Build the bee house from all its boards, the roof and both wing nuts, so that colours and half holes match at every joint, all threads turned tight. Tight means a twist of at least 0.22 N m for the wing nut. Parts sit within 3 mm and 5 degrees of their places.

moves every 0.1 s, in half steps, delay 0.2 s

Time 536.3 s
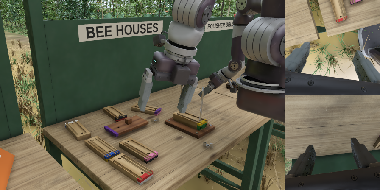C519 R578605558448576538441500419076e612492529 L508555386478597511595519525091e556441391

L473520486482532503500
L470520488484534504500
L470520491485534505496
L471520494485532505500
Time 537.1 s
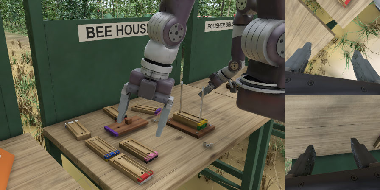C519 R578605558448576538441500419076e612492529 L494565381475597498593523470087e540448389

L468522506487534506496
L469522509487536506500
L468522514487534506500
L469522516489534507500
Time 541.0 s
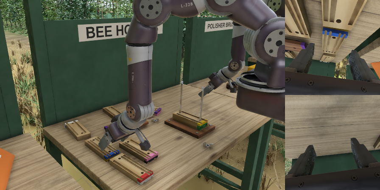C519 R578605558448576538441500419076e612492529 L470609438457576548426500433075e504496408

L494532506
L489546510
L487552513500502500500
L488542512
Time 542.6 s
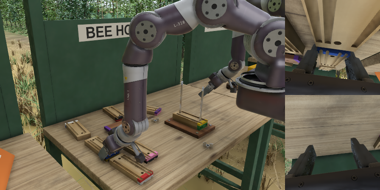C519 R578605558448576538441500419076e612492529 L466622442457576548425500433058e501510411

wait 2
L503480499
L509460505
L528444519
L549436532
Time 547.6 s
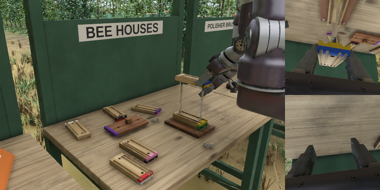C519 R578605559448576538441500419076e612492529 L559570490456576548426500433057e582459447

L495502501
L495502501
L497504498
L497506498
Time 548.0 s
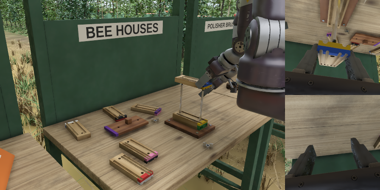C519 R578605559448576538441500419076e612492529 L559572490457576548426500433057e582460448

L497506498500498500500
L495504497500496500500
hold
hold
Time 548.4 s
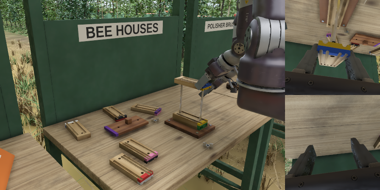C519 R579605559448576538441500419076e612492529 L559573490457576548426500433058e582461449

hold
R499498497 L495506497500498500500
L497510498
L497512498
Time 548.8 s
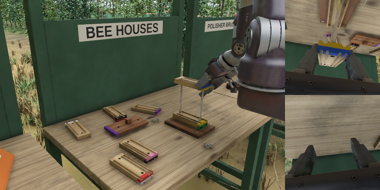C519 R579605559448576538441500419076e612492529 L559573490457576548426500433057e582461449

L497510498
L499506497
L502502497500500500500
L505502496
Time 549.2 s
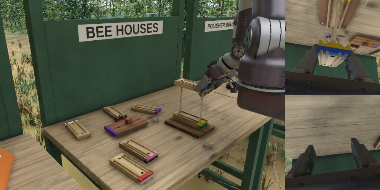C519 R579605559448576538441500419076e612493529 L559576490457576548426500433057e582464450

L508504495
L504504498
L499502497
hold
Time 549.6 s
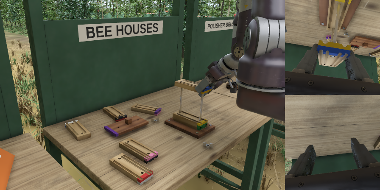C519 R578605559448577538441500419076e612493529 L559577490456576548426500433057e583464451

hold
L496516500498500499500
L495538501
L496558500498500499500
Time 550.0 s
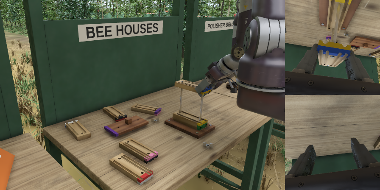C519 R578605559448576538441500419076e612492529 L559577491457577548426500433057e583465451

L497572501
L497580501501500498500
L498580499
L498576499
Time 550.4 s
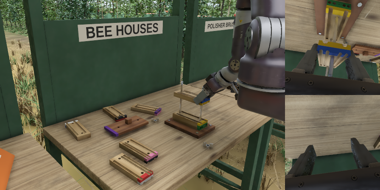C519 R579605559448576538441500419076e612493529 L559591491457578546426499433058e583476458

L498568499
L498550499
L498530499500500500519
L498512499
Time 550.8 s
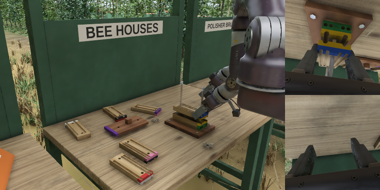C519 R579605559448576538441500419076e612492529 L558608491457578546426500432058e583492464

hold
hold
hold
hold
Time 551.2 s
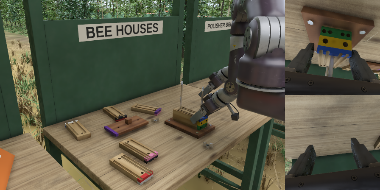C519 R578605559448577538441500419076e612492529 L558610491457578546426500432077e583497466

hold
L507484488
L514470478
L511462460498504496500
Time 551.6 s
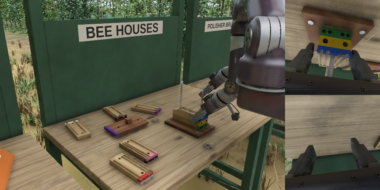C519 R578605559448576538441500419076e612492529 L558610491457578546426500432077e583497466

L498464445492508493500
L467478435493510496500
L438492429497508498500
Re501500498 L419498432e397510496
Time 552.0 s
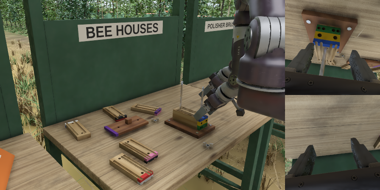C519 R579605559448576538441500419076e612492529 L559603482462580546423500436077e584488462

L414498438502500501500
L410498448505498503500
L405498456506498506500
L400498465504498505500
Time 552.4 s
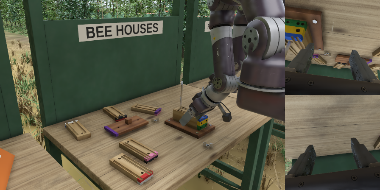C519 R578605559448577538441500419076e612493529 L541602468464581547422500438077e562489460

L397500473504498505500
L394500482504496505500
L397500489504496505500
L397500496504498505500
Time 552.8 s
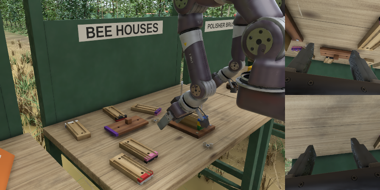C519 R578605559448576538441500419076e612492529 L519602462461578549422500437077e534491447

L397500500504498505500
L397502503505498503500
L397504508503498502500
L398504510502498504500
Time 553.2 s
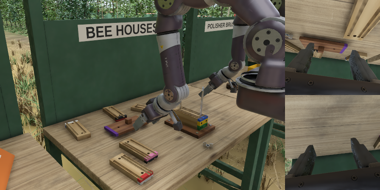C519 R578605558448576538441500419076e612492529 L496603462458575551423500436077e519491435

L400504514502498504500
L399504516502500504500
L401506517503500502500
L401508517503502502500
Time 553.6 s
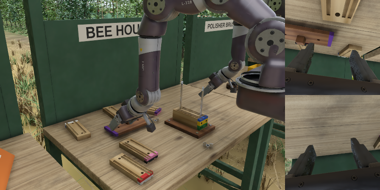C519 R578605558448576538441500419076e612492529 L473605465456573553423500436077e511494429

L402508518503504502500
L405510517503506502500
L411512516503506502500
L432508512503508502500
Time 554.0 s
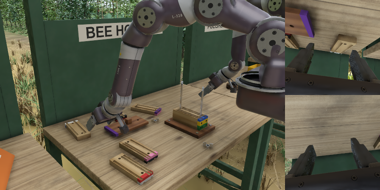C519 R578605558448576538441500419076e612492529 L450607469456571556422500438077e504502425

L455504508502508501500
L480500506
L496498502
hold
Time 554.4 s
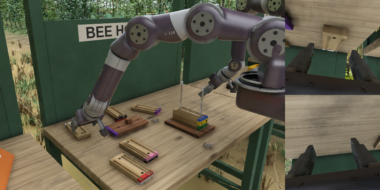C519 R578605558448577538441500419076e612492529 L436609471459570559418501443077e499512423

hold
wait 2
L503498502
hold
hold
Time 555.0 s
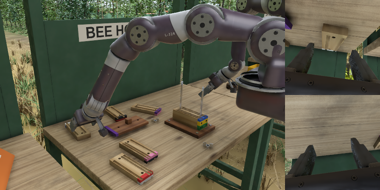C519 R578605558448577538441500419076e612492529 L436609472459570559418501442077e499513423

hold
L500512504
L493530512
L489544519500502500500
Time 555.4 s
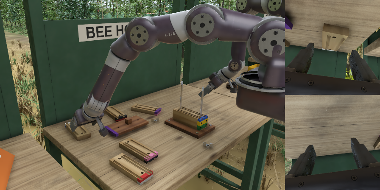C519 R578605558448576538441500419076e612492529 L436610472459570559418500442077e499513423

L485546524
L488536521
L492522514
L497508505
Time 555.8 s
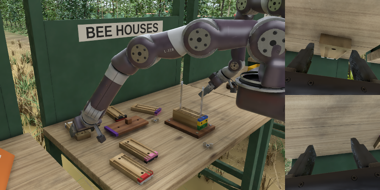C519 R578605558448577538441500419076e612492529 L433619477460570559418501443077e499526425

hold
hold
L503498499500500500460
L503498499500500500460
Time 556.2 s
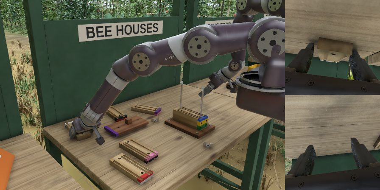C519 R578605558448576538441500419076e612492529 L432621478459570559418500443077e500531425

L503498499500500500460
L503498499500500500490
L503498499499500502490
L504498498500500500490
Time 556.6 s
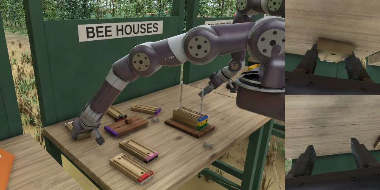C519 R578605558448576538441500419076e612492529 L432621478459570559418500443057e500531425

hold
L503498499
hold
hold
hold
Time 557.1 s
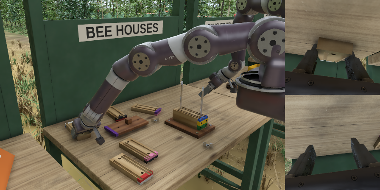C519 R578605558448576538441500419076e612492529 L432621478459570559418500443057e500531425

R493496496500494500500 L507482500
R484492492500486500500 L512466503499504502500
R474488489500476500500 L528458512501516503500
R465484484500468500500 L549464523502528501500
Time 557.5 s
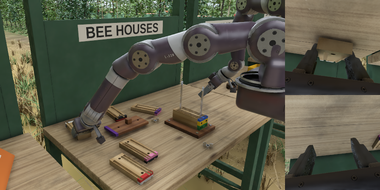C519 R577605558447577536444500417076e612492529 L432619478459570559418500443057e500530426

R460482481499464502500 L561466530501534498500
R460482481499462502500 L568466534500538500500
R460484481500462500500 L571470536500538500500
R462484482500464500500 L572472535501538498500
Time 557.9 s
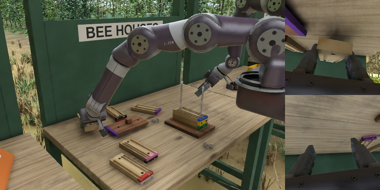C519 R569601555440577522465500406076e611490528 L443612483472570566408500461057e500520427

R462482482499464502500 L573474538503538499500
R461482479499464502500 L575476539502536501500
R461482479499462502500 L578478541500536500500
R463484480499462502500 L578480541500538500500
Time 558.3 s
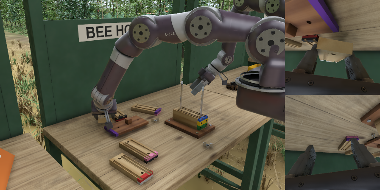C519 R560598551436577505492500400076e608489528 L459607491492569572401500488057e501513430

R465484481500464500500 L578484541501538498500
R465482481500464500500 L577484540501538498500
R463482480499464502500 L577486540500536500500
R465484481499462502500 L578488538500536500500
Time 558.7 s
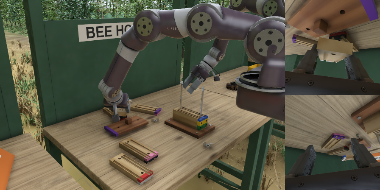C519 R551595547437577487520500402076e605489527 L475604500512570571401500516057e504509436

R465484481500462500500 L578488538503538499500
R465482481500464500500 L576488537503538499500
R465482481501464503500 L575490534500536500500
R468484483501466503500 L572488532500536500500
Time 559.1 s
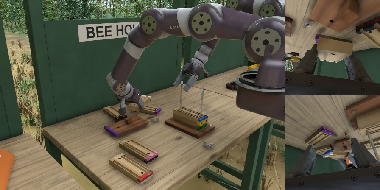C519 R542591543444577469547500412076e600492526 L492602509531569565410500543057e508508443

R478486486500474500500 L567490529500534500500
R485490491500482500500 L560490525501532498500
R492494493 L544492515501526498500
L528494508500518500500
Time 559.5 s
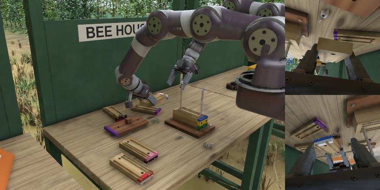C519 R536588540452577458566500425076e595497524 L507600516547570554424500565057e514509450

L515496502
hold
hold
hold
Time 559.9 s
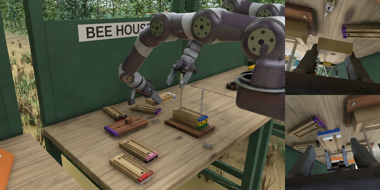C519 R535588539453577457568500426076e595498524 L512599518553570549432500573057e516511453

hold
R487510490500498500500
R474522482
R467534477500498500500
R468540476
R477536479
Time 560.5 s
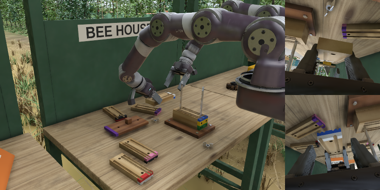C519 R532591538453577456568500427076e592501523 L512599518552570549432500573057e516511453

R489524487
R497512493
hold
hold
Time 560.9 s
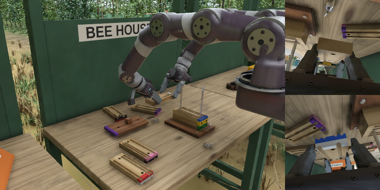C519 R527598534454577456569500428076e589509521 L512599518553570549432500573057e516511453

R501498498500500500460
R502498497500500500460
R501496498500500500460
R501496498500500500490 L503496499503502499500
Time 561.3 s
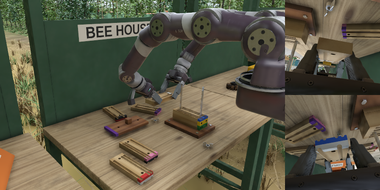C519 R526599534454577456569500428059e589510521 L512599518552570549432500573057e516511453

R501498498500500500490
R502498497499500502490
hold
hold
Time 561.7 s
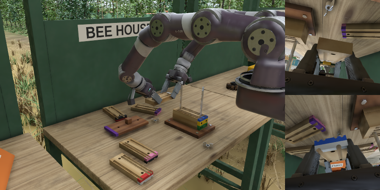C519 R526599534454577456569500428057e589509521 L512599518553570549432500573057e516511453

R501498498500500500500
hold
hold
L504498498500502500521
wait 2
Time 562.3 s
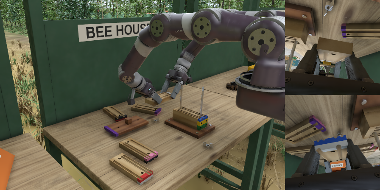C519 R526599534453577456569500427057e589509521 L512599518552570549432500573057e516511453

hold
hold
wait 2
L491484488
R502496497 L480470479500498500500
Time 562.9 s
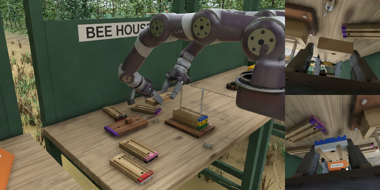C519 R526599534453577456569500427057e589509521 L512599518553570548432500574078e516512453

R501486491499506502500 L470460468500496500500
R498476485499514502500 L467460459500492500500
R497464475500522500500 L471474452500480500500
R496452467500528500500 L478494444499468502500
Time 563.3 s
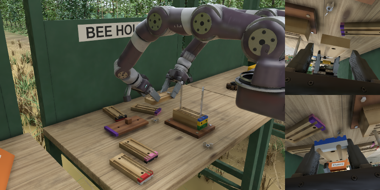C519 R526598533451576457566500425057e589507521 L507593513552570550431500572078e514506451

R497450463500532500500 L484504434499464502500
R500452462499534502500 L488508427497464501500
R500454462499532502500 L491512422496464502500
R501456463498534499500 L493514419496464502500
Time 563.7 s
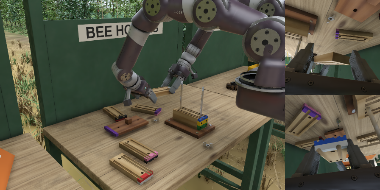C519 R525588526443576470547501412057e588491515 L502592500538570560416500554078e511495443

R503460460498534499500 L496514418496466500500
R504460458500534500500 L500514416496464500500
R507462458500534500500 L501516414496464502500
R510466457499534502500 L502516412496464502500
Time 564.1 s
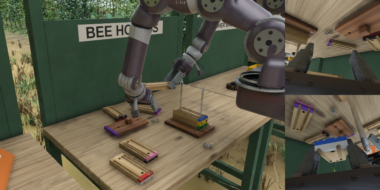C519 R525579518437576485522500402057e589477506 L500595482520572567404500528078e509489433

R510470457501534503500 L502516412496464500500
R512470458502536501500 L504516413496464500500e484504450
R513472459500536500500 L504516413497464501500
R514476457500534500500 L504516413497464501497
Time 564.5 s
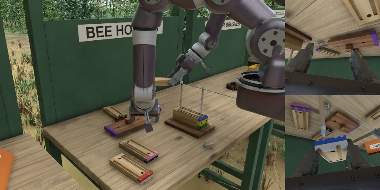C519 R527572508434575503496500400057e589467494 L500599462501574568400500501078e507488421

R517476457500536500500 L505516412496464500497
R519478458500536500500 L505516412496464500500
R521478459502536501500 L504516413496464500500
R521478459502536501500 L504516413496464500500
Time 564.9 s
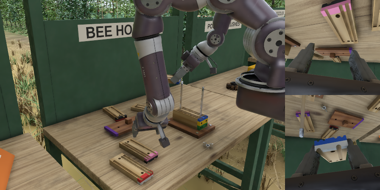C519 R530567498438576520469500405057e591460480 L500603443483575564404500473075e504490408

R522480460500536500500 L504514413496464500500
R521482461500536500500 L504514413497464498500
R522482464500534500500 L503514415497464498500
R520482468498532499500 L504512420497466498500
